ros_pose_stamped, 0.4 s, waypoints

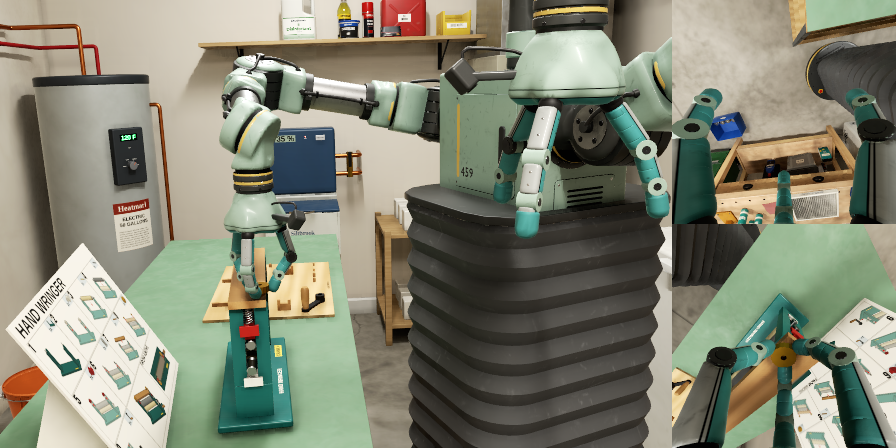R 477 -56 236, 0 0 -100, 100 -7 0, 23, tips 0 -20 146, 18 9 146, -15 10 146. L 318 413 426, 0 0 -100, 0 -100 0, 142, tips 0 82 147, 71 -41 147, -71 -41 147. Base. Camera 712 841 539, -37 -90 -22, -92 39 -3
right_pose: {position: {x: 0.4770, y: -0.0560, z: 0.2358}, orientation: {x: 0.732, y: 0.681, z: 0.002, w: 0.001}}
right_gripper: {position: 0.0230}
right_thumb: {thumb_x: 0.0000, thumb_y: -0.0200, thumb_z: 0.1461}
right_index: {index_x: 0.0177, index_y: 0.0094, index_z: 0.1464}
right_middle: {middle_x: -0.0155, middle_y: 0.0102, middle_z: 0.1458}
left_pose: {position: {x: 0.3176, y: 0.4127, z: 0.4259}, orientation: {x: 1.000, y: 0.001, z: -0.001, w: 0.001}}
left_gripper: {position: 0.1421}
left_thumb: {thumb_x: 0.0000, thumb_y: 0.0820, thumb_z: 0.1466}
left_index: {index_x: 0.0711, index_y: -0.0410, index_z: 0.1465}
left_middle: {middle_x: -0.0711, middle_y: -0.0410, middle_z: 0.1465}
base: {forward: 0.0000, left: 0.0000, turn_left: 0.000}

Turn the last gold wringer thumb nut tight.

right_pose: {position: {x: 0.4763, y: -0.0556, z: 0.2366}, orientation: {x: 0.983, y: 0.183, z: 0.002, w: 0.003}}
right_gripper: {position: 0.0080}
right_thumb: {thumb_x: 0.0000, thumb_y: -0.0105, thumb_z: 0.1416}
right_index: {index_x: 0.0052, index_y: 0.0016, index_z: 0.1400}
right_middle: {middle_x: -0.0051, middle_y: 0.0017, middle_z: 0.1403}
left_pose: {position: {x: 0.3173, y: 0.4127, z: 0.4260}, orientation: {x: 1.000, y: 0.001, z: -0.001, w: 0.001}}
base: {forward: 0.0000, left: -0.0001, turn_left: 0.000}
